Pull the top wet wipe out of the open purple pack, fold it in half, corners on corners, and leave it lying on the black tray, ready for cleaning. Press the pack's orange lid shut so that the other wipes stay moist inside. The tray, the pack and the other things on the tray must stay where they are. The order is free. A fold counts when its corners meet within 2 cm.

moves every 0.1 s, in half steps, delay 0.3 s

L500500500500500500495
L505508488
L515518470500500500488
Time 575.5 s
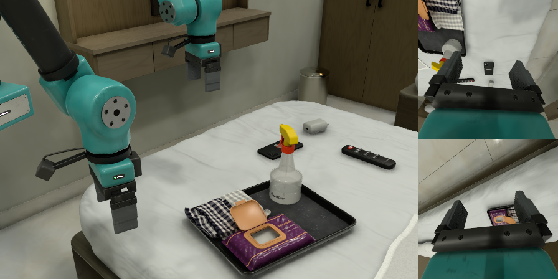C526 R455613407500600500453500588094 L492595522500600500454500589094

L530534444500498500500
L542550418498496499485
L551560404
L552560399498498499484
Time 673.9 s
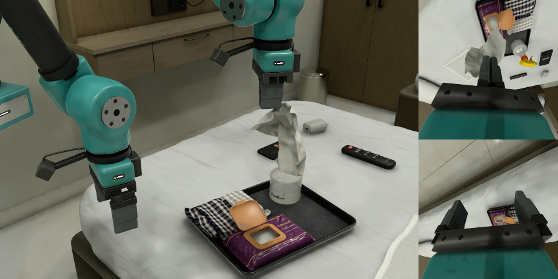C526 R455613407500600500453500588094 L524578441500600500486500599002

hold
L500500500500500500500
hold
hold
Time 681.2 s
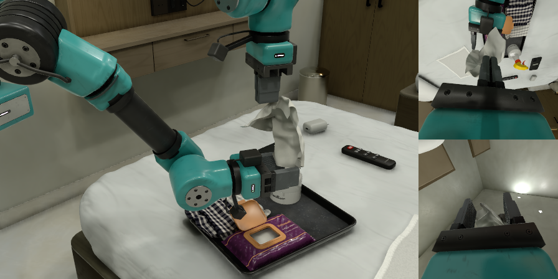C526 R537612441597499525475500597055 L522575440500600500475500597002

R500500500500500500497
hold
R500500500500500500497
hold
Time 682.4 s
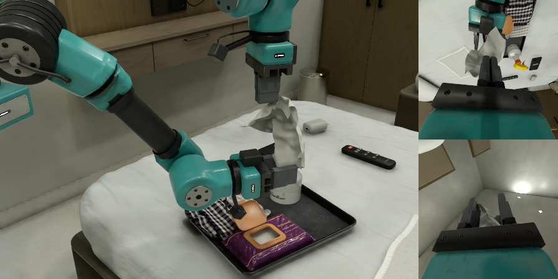C526 R537612441597499525475500597038 L522575440500600500475500597002

R500500500500500500497
hold
R500500500500500500497
hold
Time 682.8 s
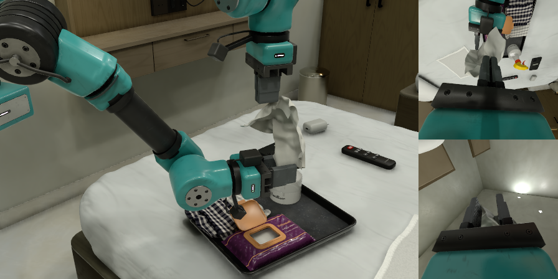C526 R537612441597499525475500597032 L522575440500600500475500597002

R500500500500500500497
hold
R500500500500500500497
hold
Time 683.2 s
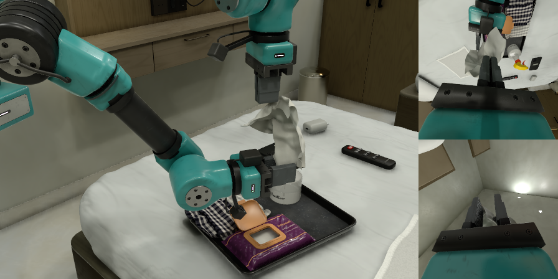C526 R537612441597499525475500597026 L522575440500600500475500597002

R500500500500500500497
hold
R500500500500500500497
hold
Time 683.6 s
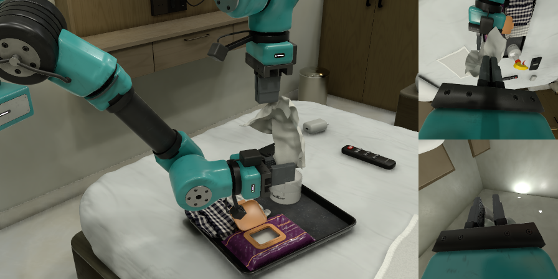C526 R537612441597499525475500597020 L522575440500600500475500597002

R500500500500500500497
hold
R500500500500500500497
hold
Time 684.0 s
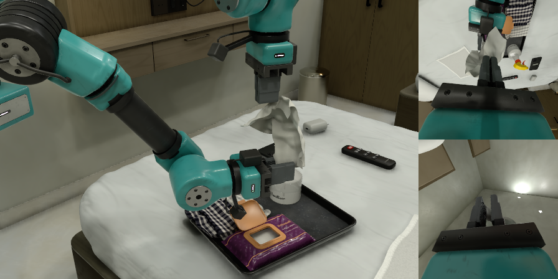C526 R537612441597499525475500597014 L522575440500600500475500597002

R500500500500500500497
hold
hold
hold
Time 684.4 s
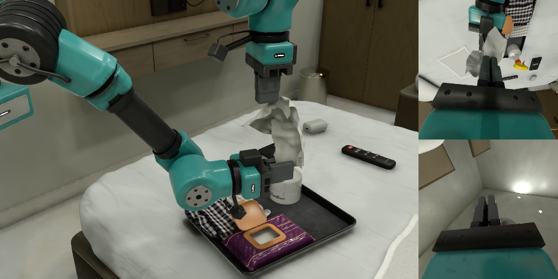C526 R537612441597499525475500597005 L522575440500600500475500597002

hold
R500500500500500500508
hold
hold
